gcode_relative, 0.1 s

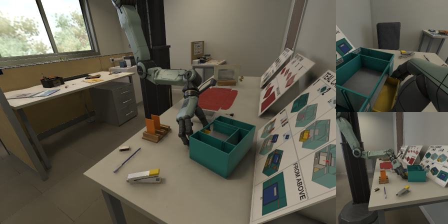R 339 567 809, 11 49 -86, 98 -21 0, 89, tips 19 2 149, 30 111 150, 8 111 150, -13 51 67. Base. Camera 820 756 1154, -75 -52 -41, -55 84 -7

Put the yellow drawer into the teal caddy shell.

G91 G1 X-0.1 Y0.3 Z-0.1 A0.0 B0.0 C-0.5 S87.5
M100 (thumb) 0.0 -7.2 0.1
M100 (index) 0.1 4.2 0.0
M100 (middle) 0.0 4.1 0.0
